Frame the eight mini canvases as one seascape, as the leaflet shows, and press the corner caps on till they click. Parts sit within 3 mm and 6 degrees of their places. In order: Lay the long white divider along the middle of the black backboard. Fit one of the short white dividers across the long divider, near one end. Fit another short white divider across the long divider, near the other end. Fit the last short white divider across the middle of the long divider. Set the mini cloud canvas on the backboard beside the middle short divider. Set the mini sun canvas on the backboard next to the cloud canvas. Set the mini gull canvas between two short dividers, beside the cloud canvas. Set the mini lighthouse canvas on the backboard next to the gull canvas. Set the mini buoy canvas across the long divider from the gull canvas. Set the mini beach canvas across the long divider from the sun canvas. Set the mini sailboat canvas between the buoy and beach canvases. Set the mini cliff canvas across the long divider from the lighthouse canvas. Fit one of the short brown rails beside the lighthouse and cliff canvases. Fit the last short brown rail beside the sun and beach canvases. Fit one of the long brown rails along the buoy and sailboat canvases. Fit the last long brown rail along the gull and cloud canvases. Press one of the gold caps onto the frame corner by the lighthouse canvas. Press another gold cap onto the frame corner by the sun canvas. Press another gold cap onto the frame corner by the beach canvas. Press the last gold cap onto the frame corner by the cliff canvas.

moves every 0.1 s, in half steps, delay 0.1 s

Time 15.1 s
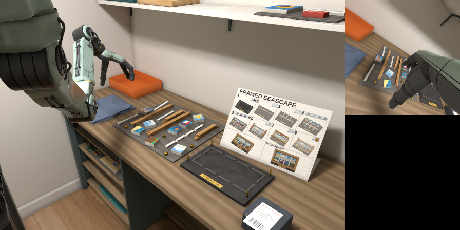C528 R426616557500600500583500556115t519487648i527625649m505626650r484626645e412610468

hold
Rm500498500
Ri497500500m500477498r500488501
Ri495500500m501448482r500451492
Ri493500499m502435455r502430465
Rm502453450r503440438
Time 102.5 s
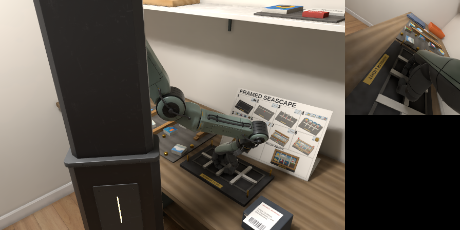C528 R548693476495600492435503576002t522540629i525568630m508554576r486552568e494603459

hold
R500500500501500502500
hold
hold
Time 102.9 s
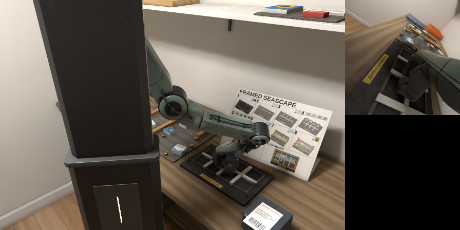C528 R548693476494600493435501576002t522540629i525568630m508554576r486552568e496602459

R500500500t501504498i501496498
Rt500501499i500499499
Rt500499500i500501500
hold
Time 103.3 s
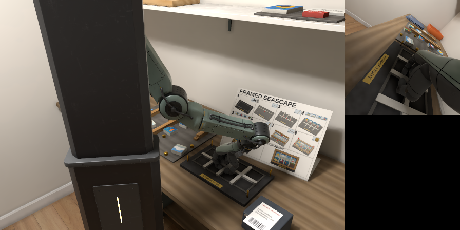C528 R548693476494600493435501576003t522539629i524569630m508554576r486552568e497602459

Rt500499500i500501500
R500496500t500499500i500501500
R500482500t500497500i499503500
R500466500t500494500i499507500m500499504r500498503
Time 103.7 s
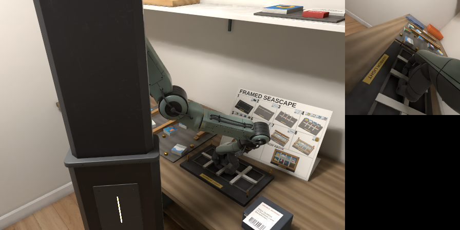C528 R548693476494600493435501576005t522538629i524571630m508554576r486552568e496602459

R498452501t500496500m500498508r500497507
R498446501t500499500m500498509r501497508
R500452500m500499508r501498508
R500464500m500500506
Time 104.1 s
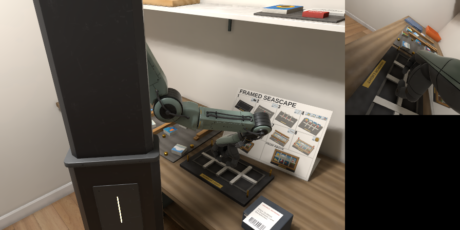C528 R548682476495600493435502576011t522534629i523577630m508552584r487549575e492604459

R500482500r500500503
R500496500
Rr500500501
Rm500500501
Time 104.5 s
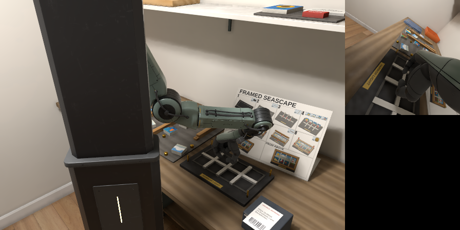C528 R548679476494600493435501576011t522535629i523577630m508552589r487548579e491605459

hold
Rt501497505i499505507
Rt501486515i497519517
Rt500468520i496536518
Rt500463514i498536510
Rt500470505i500527501
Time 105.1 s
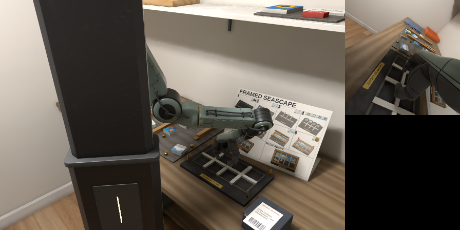C528 R548679476494600493435501576036t523520644i520598648m508552590r487548579e491605459

Rt497482498
hold
hold
R495494515500498500500t499505501i500498501
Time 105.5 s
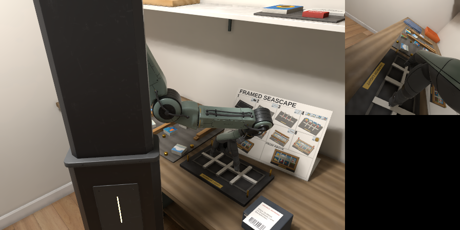C528 R548679476494600493435501576081t520489648i520625648m508552590r487548579e491605459

R488490532502496499500t500510501i500495501
R476492551502492499500t500512501i500492501
R464494566502490499500t500512501i500491501
R455496574503488498500t499511500i499490500
